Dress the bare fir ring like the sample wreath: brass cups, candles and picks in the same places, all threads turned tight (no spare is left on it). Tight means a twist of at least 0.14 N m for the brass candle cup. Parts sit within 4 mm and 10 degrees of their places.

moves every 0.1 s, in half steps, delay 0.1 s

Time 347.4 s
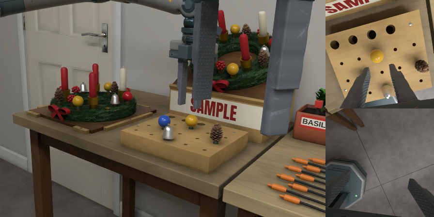C516 R522527340500600500538500408128e476444269 L524562474499600500572501431043e453480517

L572500394499520497500
L554500419
L534500447
L517498472
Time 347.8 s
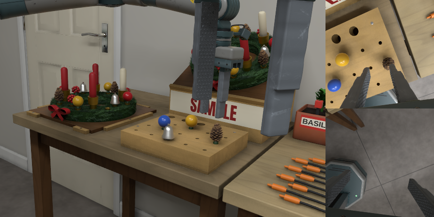C516 R522528339500600500538500408128e476444269 L537562457499600500563500423043e464483501

hold
hold
hold
hold
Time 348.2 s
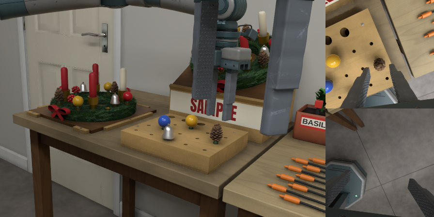C516 R522527340500600500538500408128e476444269 L539562453500600500563500422043e467484497

hold
hold
L497498503
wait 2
L497510503
L497524503
L497550503
L497572503
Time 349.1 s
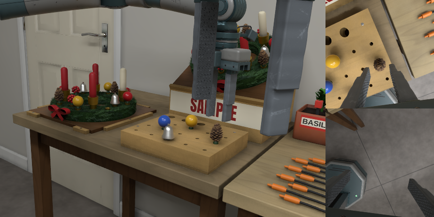C516 R522527339500600500538500408128e476444269 L539564453500600500563500422043e466484498

L497580503
L497576501e510542491
L497552501
hold
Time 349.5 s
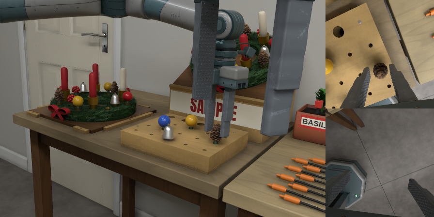C516 R522527340500600500538500408128e476444269 L539576454500600500563500422043e468491497

hold
L497502501500500500460
L497500501500500500460
L497498501500500500460
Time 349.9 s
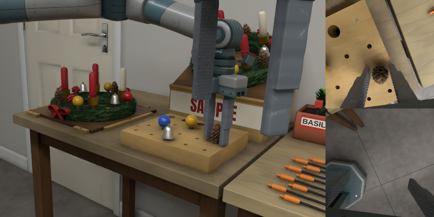C516 R522527339500600500538500408128e476444269 L539579454500600500563500422032e468492497

hold
L497496501
L497488501
L497476501
L497458501
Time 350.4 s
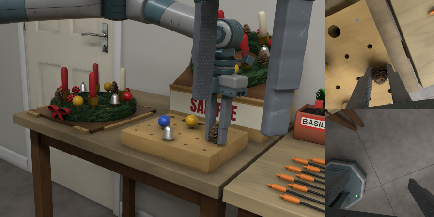C516 R522527340500600500538500408128e476444269 L539578454500600500563500422031e468492497

L497442501
L497428501
L491424505
L469430526500502500500
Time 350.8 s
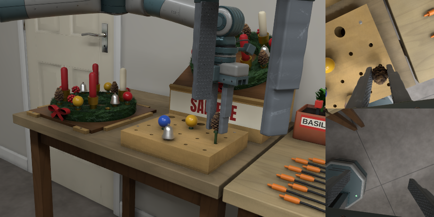C516 R522527340500600500538500408128e476444269 L539570454500600500563500422031e467488498

L440444552
L413452577
L395456593499502502500
L385456600499504502500e409464610
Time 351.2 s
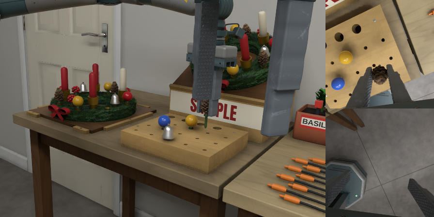C516 R522527339500600500538501408128e476444269 L531561461501600500562500422031e461482506

L382460603e399464608
L378468605501504503500
L377482607501504503500
L375496608501504503500
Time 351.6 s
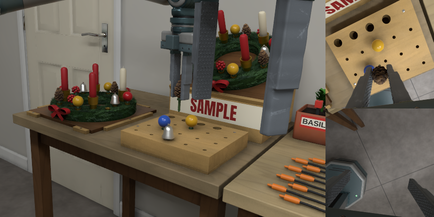C516 R522527339500600500538501408128e476444269 L511555478500600500560500420031e442475527

L377508609499504502500
L377514609499504502500
L377520607499504502500e369518582
L378522605
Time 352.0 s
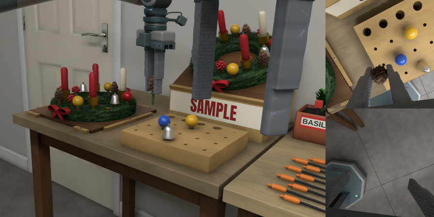C516 R522527340500600500538500408128e476444269 L493557495500600500558500419031e422478541

L376524605502504501500
L376524605502504501500
L379522604500506500500
L385522600e361534541
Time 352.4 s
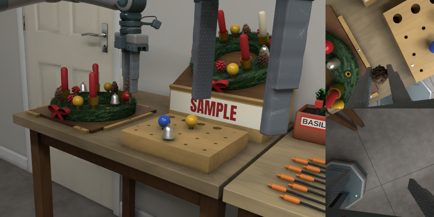C516 R522527340500600500538500408128e476444269 L474561511500600500557500418031e400482551

L393522592
L416524570
L441524548
L466518527
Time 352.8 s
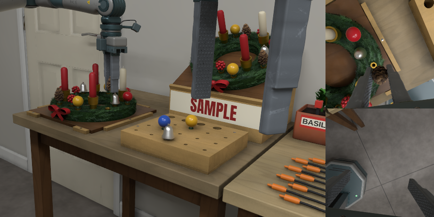C516 R521527340500600500538500408128e476444269 L460564523501600499556499417031e381487555

hold
L494504504502500501500
hold
hold
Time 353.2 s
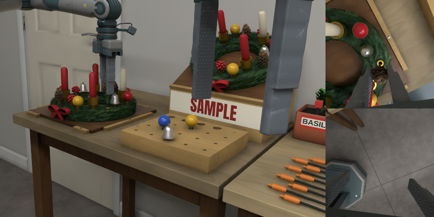C516 R522527340500600500538500408128e476444269 L458566524500600500556500417031e379488555

hold
hold
hold
hold
L501498498
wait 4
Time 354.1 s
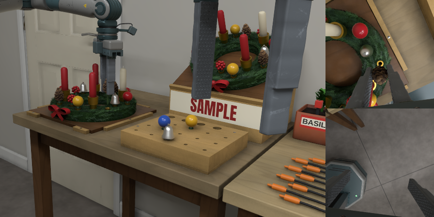C516 R522527340500600500538500408128e476444269 L458566524500600500556500417031e380488555

L498504499
L498512499
L498532499
L499550497
L499560497
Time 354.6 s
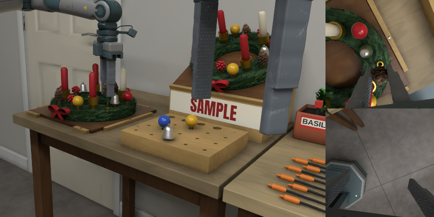C516 R522527340500600500538500408128e476444269 L458570524500600500556500417031e381489555

L499558497
L498540499
hold
hold
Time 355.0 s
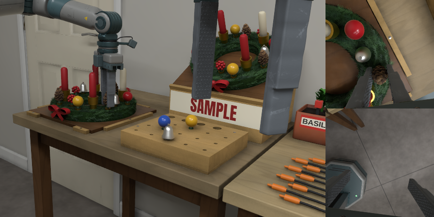C516 R522527340500600500538500408128e476444269 L459577524500600500556500417031e382492556

hold
hold
L498500499500500500513
hold
hold
